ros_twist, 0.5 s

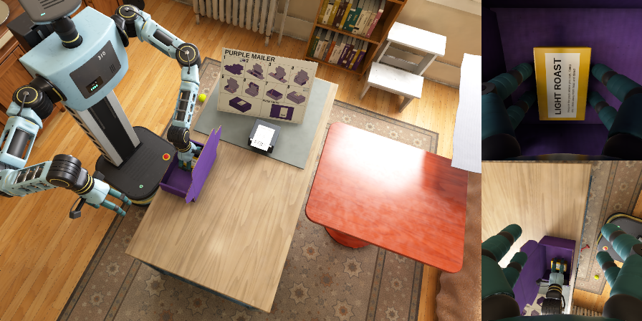R 477 -351 1123, 25 7 -97, -93 -25 -26, 86, tips 19 -51 131, 19 51 131, -19 51 131, -19 -51 131. L 488 6 808, 17 3 -98, 21 -98 0, 63, tips 19 40 130, 19 -39 131, -19 -40 131, -19 40 131. Base. Camera 938 -406 2094, -20 38 -90, 84 55 5

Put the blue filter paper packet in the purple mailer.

right_twist: {linear: {x: 0.000, y: 0.000, z: 0.000}, angular: {x: 0.00, y: 0.00, z: 0.00}}
right_gripper: {position: 0.086}
right_thumb: {thumb_x: 0.000, thumb_y: 0.000, thumb_z: 0.000}
right_index: {index_x: 0.000, index_y: 0.000, index_z: 0.000}
right_middle: {middle_x: 0.000, middle_y: 0.000, middle_z: 0.000}
right_ring: {ring_x: 0.000, ring_y: 0.000, ring_z: 0.000}
left_twist: {linear: {x: -0.001, y: 0.019, z: 0.244}, angular: {x: -0.05, y: -0.06, z: 0.15}}
left_gripper: {position: 0.096}
left_thumb: {thumb_x: 0.000, thumb_y: 0.034, thumb_z: 0.000}
left_index: {index_x: 0.000, index_y: -0.036, index_z: 0.000}
left_middle: {middle_x: 0.000, middle_y: -0.037, middle_z: 0.000}
left_ring: {ring_x: 0.000, ring_y: 0.037, ring_z: 0.000}
cmd_vel: {linear: {x: 0.000, y: 0.000}, angular: {z: 0.000}}
